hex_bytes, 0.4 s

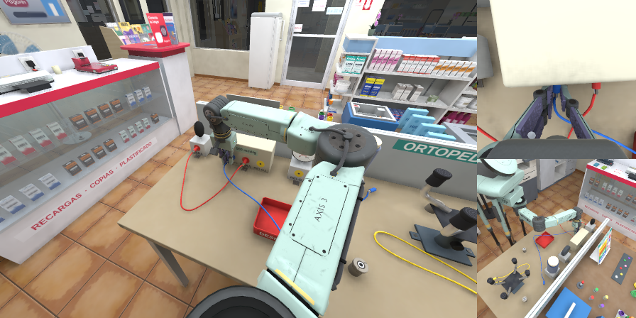R -43 467 548, 9 98 17, 91 -1 -42, 12. Base. Camera 517, 0 64 76, 100 0 0

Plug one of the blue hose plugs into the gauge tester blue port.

8148187D181B6B0793FFF800800800
